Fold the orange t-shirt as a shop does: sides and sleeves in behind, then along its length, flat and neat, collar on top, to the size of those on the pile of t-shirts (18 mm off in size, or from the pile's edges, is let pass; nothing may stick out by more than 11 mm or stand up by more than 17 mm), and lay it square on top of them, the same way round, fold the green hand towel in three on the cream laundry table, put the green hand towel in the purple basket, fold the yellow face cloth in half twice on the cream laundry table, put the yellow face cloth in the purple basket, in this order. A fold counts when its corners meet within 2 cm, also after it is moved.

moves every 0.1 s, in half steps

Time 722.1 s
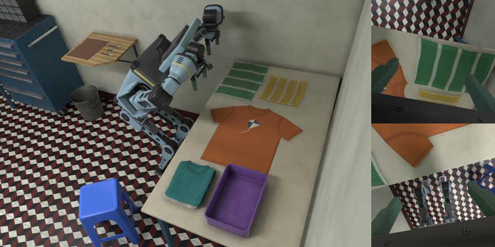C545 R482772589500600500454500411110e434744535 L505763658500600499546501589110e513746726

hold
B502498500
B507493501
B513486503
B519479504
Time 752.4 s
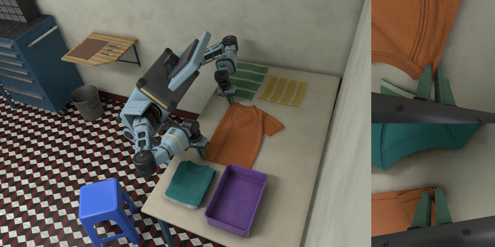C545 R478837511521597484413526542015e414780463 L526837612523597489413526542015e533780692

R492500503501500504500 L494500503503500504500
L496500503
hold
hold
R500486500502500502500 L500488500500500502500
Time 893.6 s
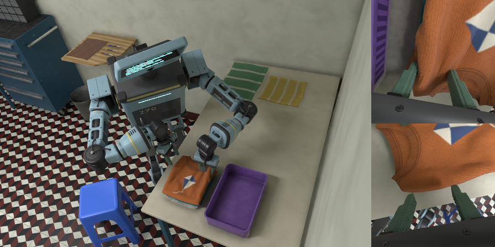C545 R443811491518598491456500410059e362764464 L482824477492600503409491540050e537780532

L494500501500500500495
L496500503
L496500503
hold
L498500500
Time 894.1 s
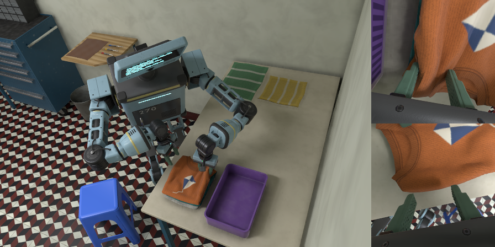C545 R443811491518598491456500410059e362764464 L481824477492600503409491540045e536781532

hold
hold
L498500502500500500496
L496498503500500500490
L496500503
L494500501500500500497
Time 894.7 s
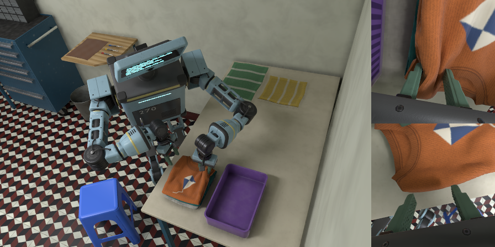C545 R443811491518598491456500410059e362764464 L480824478492600503409491540032e536781532

L494500503
L496500503500500500495
L496500503
L494500501500500500495
L494500501
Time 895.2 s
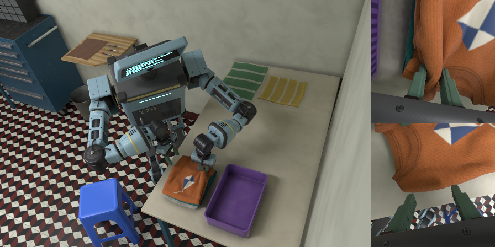C545 R443811491518598491456500410059e362764464 L479824478492600503409491540022e535781531

L496498503500500500496
L494498503
hold
hold
L498500500
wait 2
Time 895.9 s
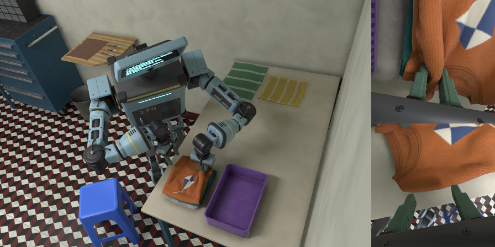C545 R443811491518598491456500410059e362764464 L478824479492600503409492540018e535781531

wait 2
L498500502500500500495
L498500502500500500491
L496500503
L496500501500500500496
L496502501
